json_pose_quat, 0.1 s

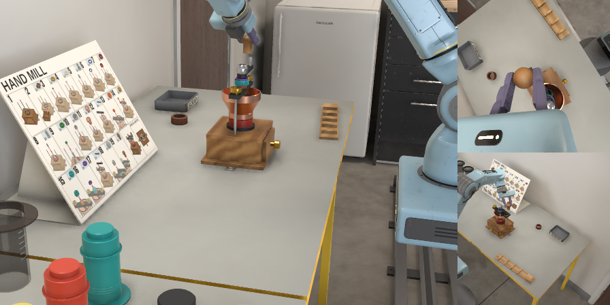R 551 -67 1032, -25 -67 -70, -94 34 1, 30. Base. Camera 230 1432 1312, 23 -91 -35, -97 -25 2
{"arm": {"position": [0.551, -0.067, 1.032], "rotation": [0.321, 0.531, -0.753, 0.220], "gripper": 0.030}, "base": [0.000, 0.000, 0.000]}

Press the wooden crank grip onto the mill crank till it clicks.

{"arm": {"position": [0.548, -0.080, 1.027], "gripper": 0.000}}
